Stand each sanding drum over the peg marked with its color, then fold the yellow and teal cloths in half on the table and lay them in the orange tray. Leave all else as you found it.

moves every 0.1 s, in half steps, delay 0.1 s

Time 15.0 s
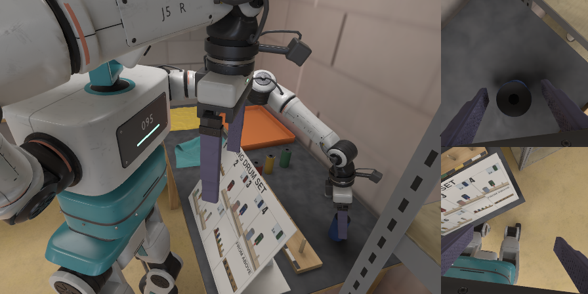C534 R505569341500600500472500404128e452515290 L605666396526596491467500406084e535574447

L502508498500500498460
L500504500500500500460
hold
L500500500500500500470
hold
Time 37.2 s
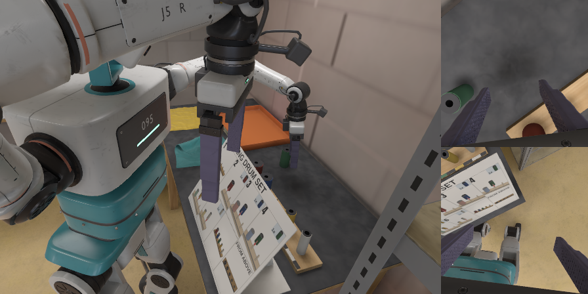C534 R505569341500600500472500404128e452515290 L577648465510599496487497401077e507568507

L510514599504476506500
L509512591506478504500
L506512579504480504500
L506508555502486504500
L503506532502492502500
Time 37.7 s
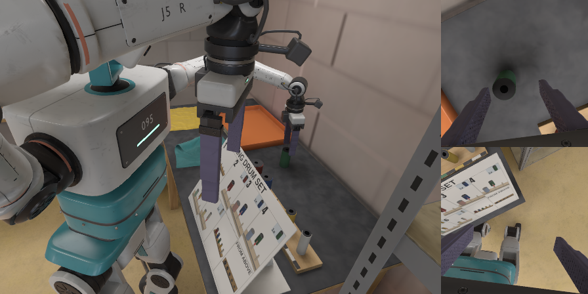C534 R505569341500600500472500404128e452515290 L579651488505600499507499400077e505569509

L503502514
hold
hold
hold
L500508500
L500520500
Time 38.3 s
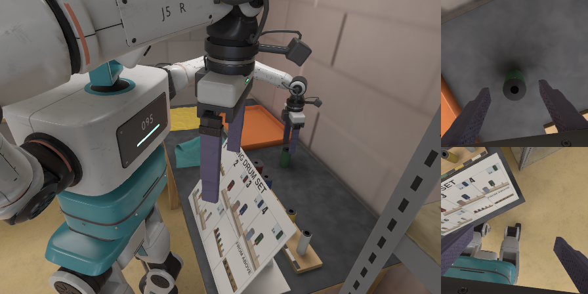C534 R505569341500600500472500404128e452515290 L579652490505600500508500400077e505569509

L500536500
L500548500
L500554500
L500552498
L500538498
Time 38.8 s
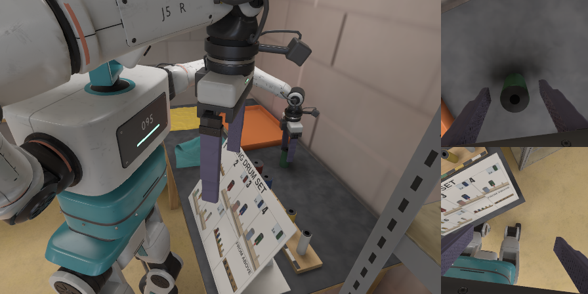C534 R505569341500600500472500404128e452515290 L579665490505600500508500400077e507573507

L500522500500500500460
L500510500500500500460
L500504500500500500460
L500502500
L500500500500500500461
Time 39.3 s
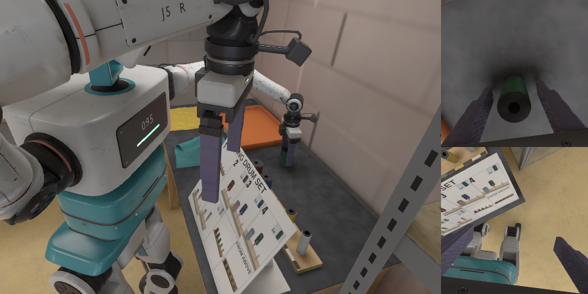C534 R505569341500600500472500404128e452515290 L579668490505600500508500400040e508574506

L500500500
hold
hold
hold
hold
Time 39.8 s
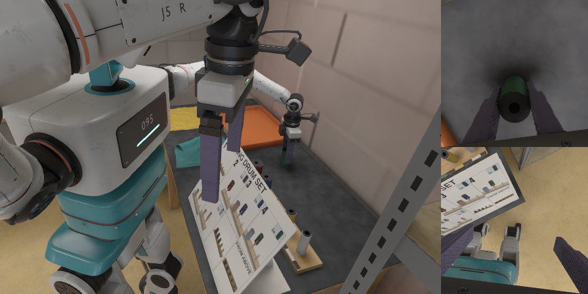C534 R505569341500600500472500404128e452515290 L579668490505600500508500400037e508574506

hold
hold
L500488498500502500500
L500472498500506500500
L498446496500512500500e489480507
L497424490500518500500e485474511
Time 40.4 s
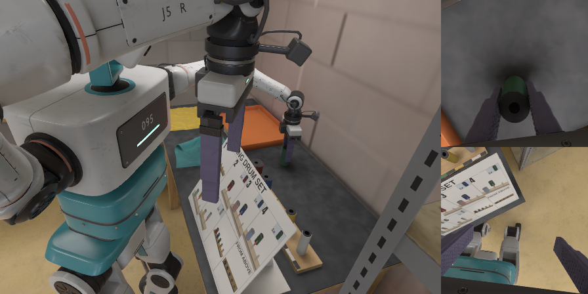C534 R505569341500600500472500404128e452515290 L579659489505600500501500400037e506571508

L488416469500522500500e485476511
L482422446500526500500
L474446424500528502500
L470470405500526502500
L468484399500524500500
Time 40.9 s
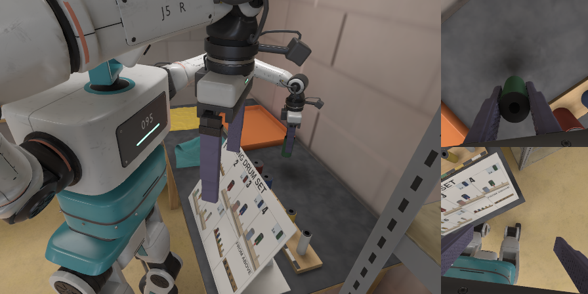C534 R505569341500600500472500404128e452515290 L573644469505600499476501403037e505567509

L468486399500524500500
L466488399498524502500e526486476
L466488397498524502500e531478468
L466488397500524500500
L466486399500524500500
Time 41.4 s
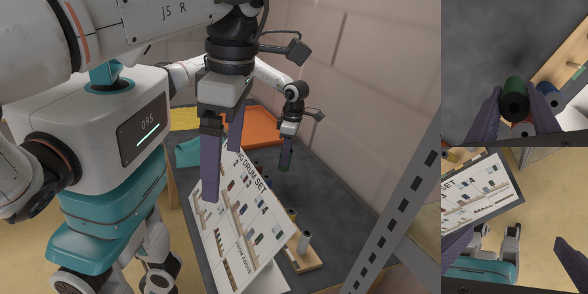C534 R505569341500600500472500404128e452515290 L564641444505600499457501410037e512562501

L466486399498524502500
L468492401498524502500
L473512418498524500500
L479530438498522500500
L489534465498516500500e516504475
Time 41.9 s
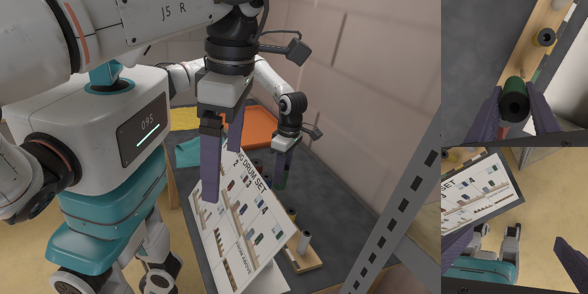C534 R505569341500600500472500404128e452515290 L556643419504600497437500422037e522561488

L497528486500510500500
L500514496
L500504500
hold
hold
L502510502
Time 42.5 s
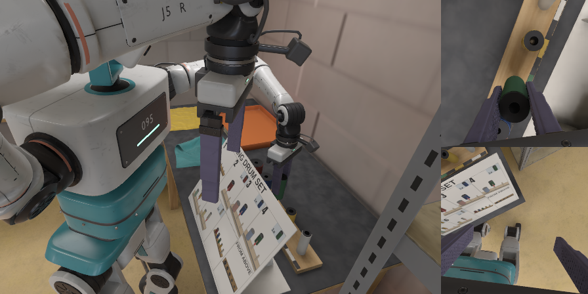C534 R505569341500600500472500404128e452515290 L556646417504600497434500425037e523562486

L502520502
L500530500
L500538500
L500550500
L500556500
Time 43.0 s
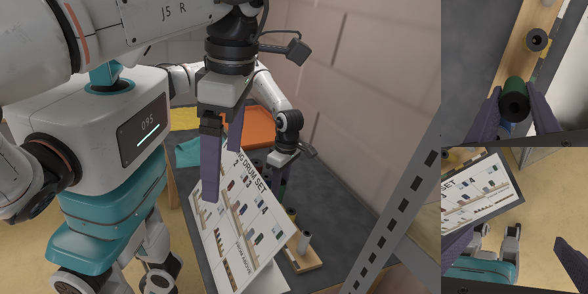C534 R505569341500600500472500404128e452515290 L556654418504600497434500425037e524566485

L500546500
L500532500498500500522
L500516500
hold
L500500500
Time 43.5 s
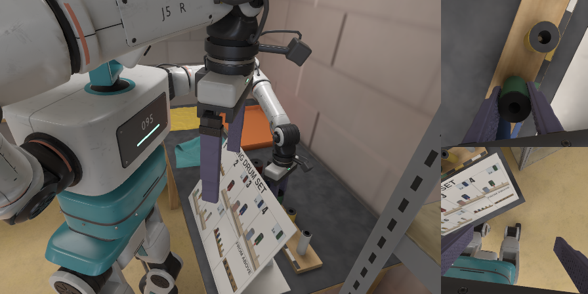C534 R505569341500600500472500404128e452515290 L556664418504600496434500425039e525570484

hold
hold
hold
hold
R502504506500492500460 L500488500
R503508512500484500460 L500470500
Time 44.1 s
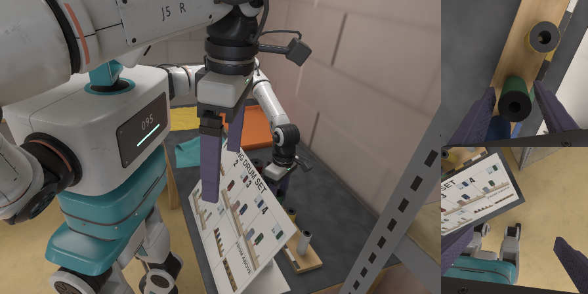C534 R505570342500600500474500403128e453516290 L556663418504600496434500425060e525569485

R505514518500476500460 L500446500
R504518522500470500460 L500424500500496500490e491466509
R504518524500466500460 L498412504500486502500e489460509
R506516525500466500462 L495410508500478504500e485460515
R506516525500466500500 L493422509498470506500
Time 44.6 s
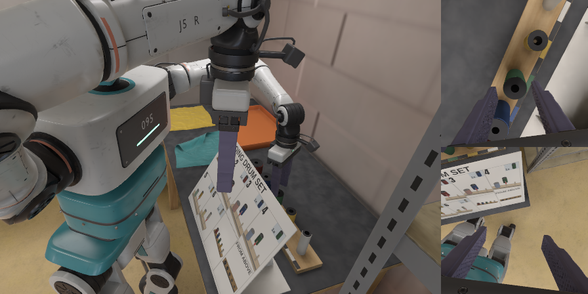C534 R507574348500600500503500400088e459517292 L555642419503600496441499419050e522560488

R506518525500464500500 L493436509497466508500
R506518523500464500500 L493446509499464508500
R506516521500464500500e517506507 L493450509500464506500
R504516522500466500500e515506509 L493454509498464506500
R504516522500466500500e517510509 L491454509498464506500
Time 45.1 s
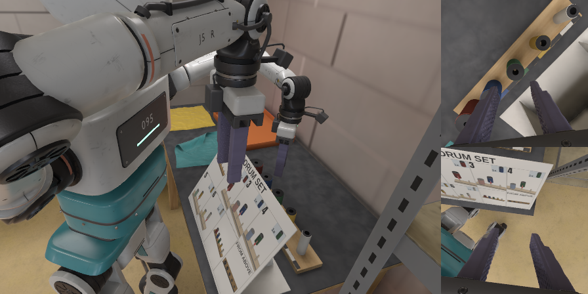C534 R508579354500600500537500407050e465520294 L553626421499600494473494404050e519555491

R504514522500464500500e519510508 L491454511497466508500
R504514520502464500500e519510508 L491454511497466508500
R504516522502466500500 L489456513498464506500
R506516521500466500500 L487460517500464506500
R506516521500464498500 L484462519500464506500
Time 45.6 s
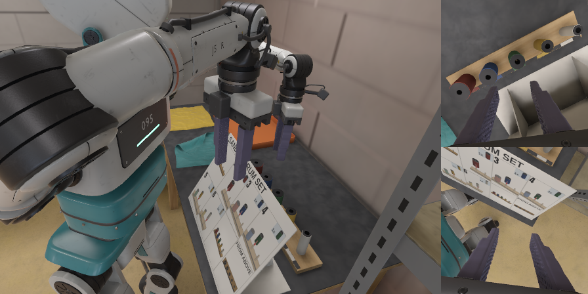C534 R510583360500600500566500425050e470523297 L550614425495599491508491401050e514552495

R504516522500464500500 L484462519498464506500
R504516522500466500500 L482464521497466508500
R504516522500466500500 L480466522497466508500e476492522
R506516521500466500500 L478470524498464506500
R506516523500464500500e517508515 L474472526498464506500
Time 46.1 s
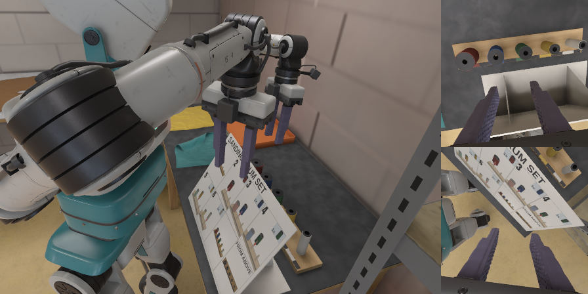C534 R511588367500600500588500452050e477527300 L545604431494599486542490410050e508551502

R504516524500464500500 L474474528497464508500
R504516524500466498500 L473474530497466508500
R506516523500466498500 L471476532500466506500
R506518523500464500500 L470480530500466506500
R506518525500466500500 L478484524498474506500
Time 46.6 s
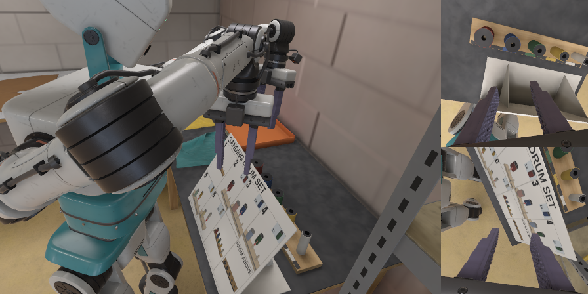C534 R512592373500600500599500485050e482531305 L537597439494598481570491429050e500554510

R506518525500468500500 L487488517498482504500
R505514518502474500500 L493494507500490502500
R503510512502482500500e505504508
R502504506 L498500500
R500500504500498500500
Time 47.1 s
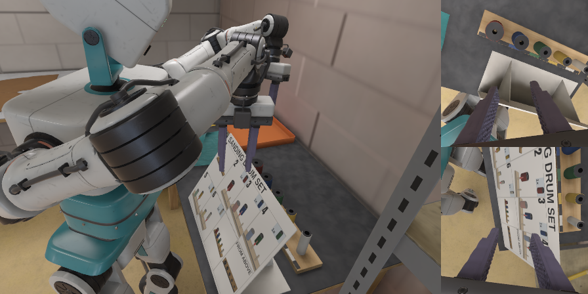C534 R513596378500600500600500506050e485533308 L535596442494598480576492436050e497556512

hold
hold
hold
B494500494
B485500484
B475501472
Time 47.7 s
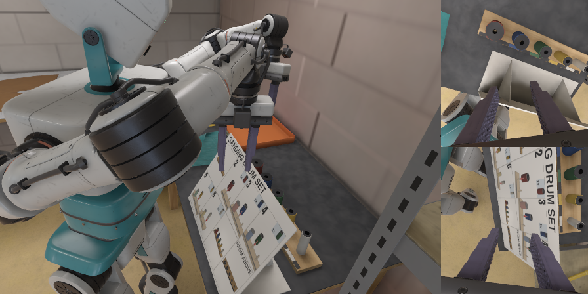C534 R511596377499600500600501504050e480533308 L534596440493598480575492434050e497556511

R496498498 L496498498 B465501462
B456502453
B449502445
B443503438
R498500500 L500500500 B439504432
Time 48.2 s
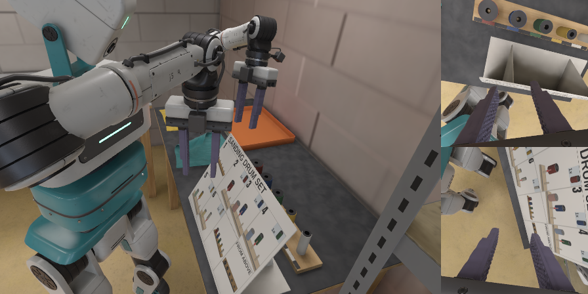C534 R482596370500600500599500484050e439533309 L517596428489598482561492421050e495556505

L500500500500502500500 B436505429
B435504428
B435504429
B438504431
B441504435
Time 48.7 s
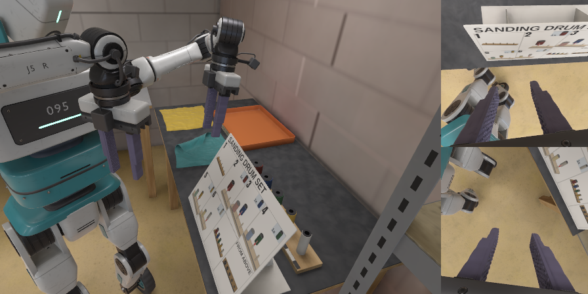C534 R444596370500600500592500460050e383533323 L492596418485598486538492408050e490556496

B447503441
B453503449
B461502457
B470501467
L503500501 B480500478
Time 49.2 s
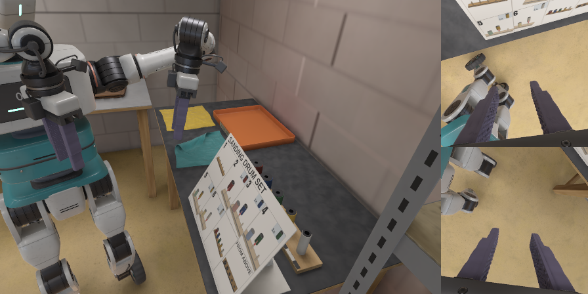C534 R415595378500600500582500443050e348533342 L471596415483598489519492402050e486556492

R503500498 L503500501500498500500 B491500489
R504500499 B496500500
B494500510
B486500520
B478499529
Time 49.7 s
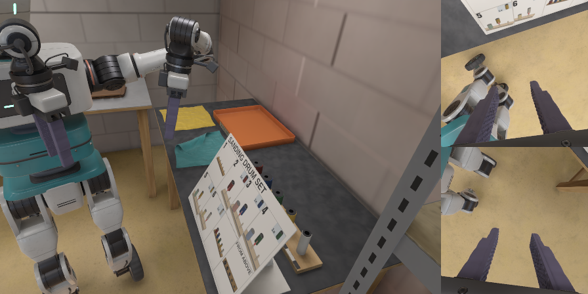C534 R412596382500600501581500442050e346533347 L469596418482598489519493402050e482556498

L499500506 B471499538
R499500503 L499500503 B465499546
L499500503 B459498554
B454497561
B450497566
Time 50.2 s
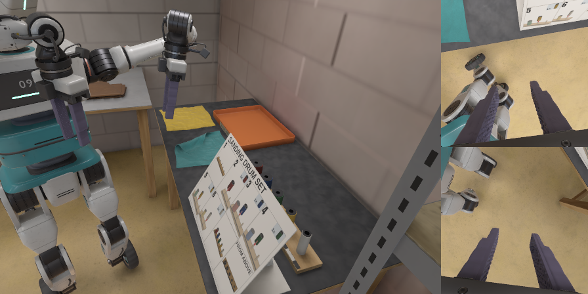C534 R410596408500600500590501457050e352533363 L460596453485598486536492407050e457556537

B447497571
R501500502 B445496575
B443496577
L498498500 B442496578
B443495578
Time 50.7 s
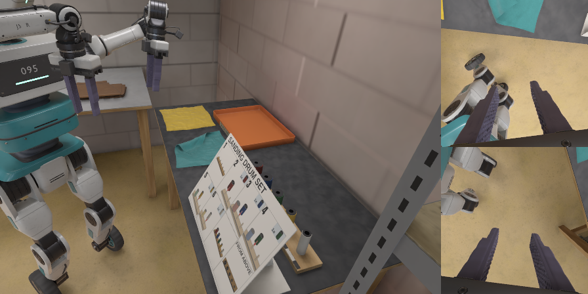C534 R397596452500600500599500487050e356533389 L429596511490598482563492423050e405556586

L500500500 B444495576
B445496574
B448497571
B451497566
B456498560
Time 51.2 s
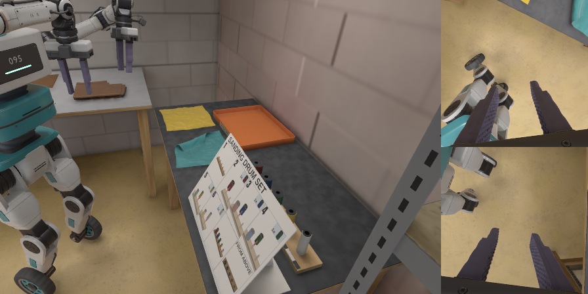C534 R376596483500600500599500513050e352533414 L392596549495598480581492442050e344556617

R501500496 B461498553
B466498545
L503500497 B472499537
B479500528
B486500519
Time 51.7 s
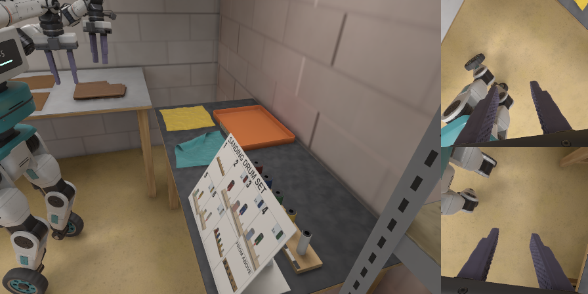C534 R356595501500600500595500531050e346533427 L361595568499598479590492457050e305556626

B494500510
R503500497 B501500503
B509500502
L503502499 B517500505
R502502501 B526500509
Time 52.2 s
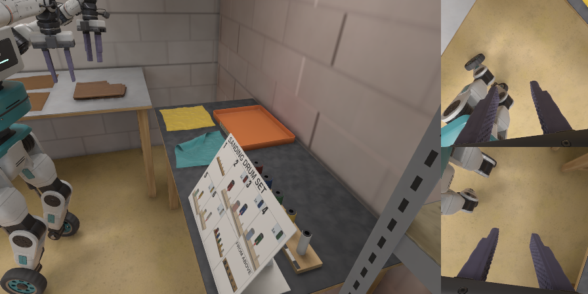C534 R356595503500600500594500534050e350533429 L359595571500598479591492460050e304556627

B534500513
B541501515
B547501517
L502500501 B553501519
B558501521
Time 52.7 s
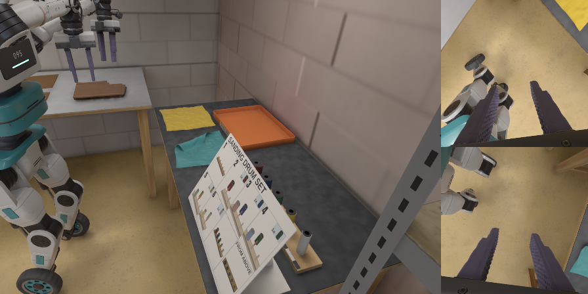C534 R378595509500600500592500539050e378533435 L376596576501598479593492465050e320556630

B562501522
B565501523
B567502524
B567502525
L499500502 B567502525
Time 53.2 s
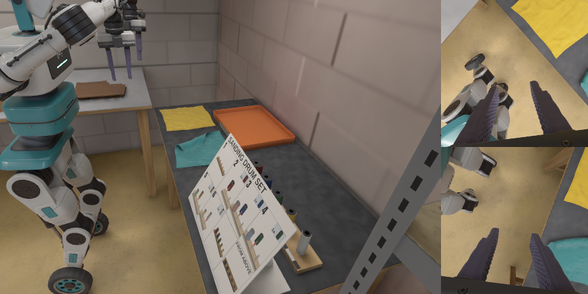C534 R412596520500600500588500547050e420533447 L405596587502598479596492474050e344556636

B567501524
B565501523
B561501522
B556501520
B551501518
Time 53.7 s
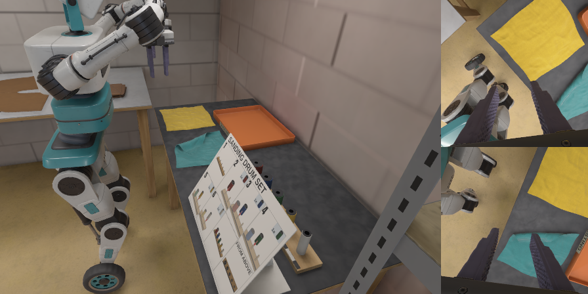C534 R445596535500600500583500555050e458533462 L432596601504598480598492482050e366556643

B546501516
B539501514
L500500500 B532500512
L498500499 B524500509
B516500506
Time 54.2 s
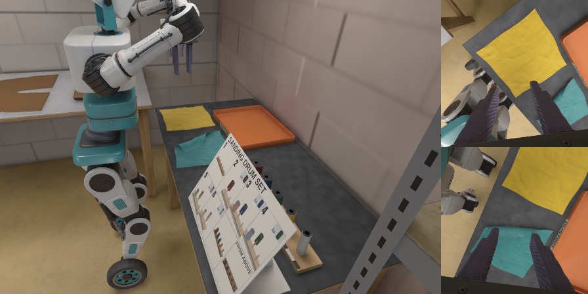C534 R465596545500600500580500560050e480533472 L448596611505598480599492488050e379556649

B507500502
hold
hold
hold
hold
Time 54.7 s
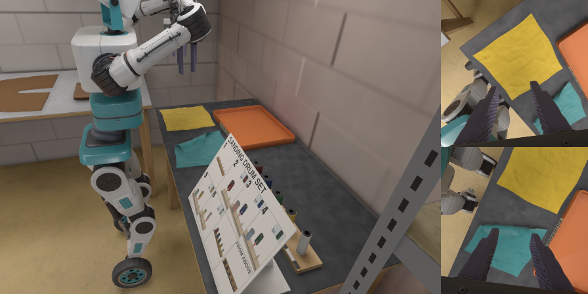C534 R467596546500600500580500560050e482533473 L450596611505598480599492489050e380556649

hold
hold
R496510502500498500500 L496510499500502500500
R490524503500496500500 L490524500503504500500
R483544505500492500500 L483544499504506501500
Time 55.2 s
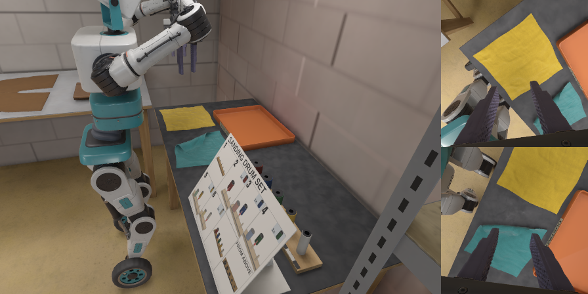C534 R467597547500600500579500561050e483534473 L450597611505598480599492488050e379557649

R478562505500488500500 L477560500504508501500
R473578509501486498500e509526517 L470576499506510499500
R469588511501484498500e507526523 L464588500506512499500
R467590510500484500500 L463592499507512501500
R466592511502484501500 L463592499508512499500
